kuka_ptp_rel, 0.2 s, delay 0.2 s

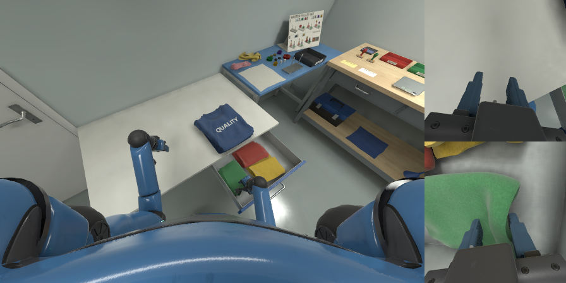R joints 4 -19 98 11 -66 49, 353 -198 715, 23 15 -96, -80 -53 -28, 44. L joints 12 2 122 8 -106 -9, 481 270 961, 33 -7 -94, -2 -100 7, 40. Torso joints 720. Base. Head 0 57. Camera 100 0 1632, 54 0 -84, 0 -100 0

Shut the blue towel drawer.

R: PTP_REL {A1 -0.37, A2 -0.41, A3 1.81, A4 -0.89, A5 -1.66, A6 1.36}
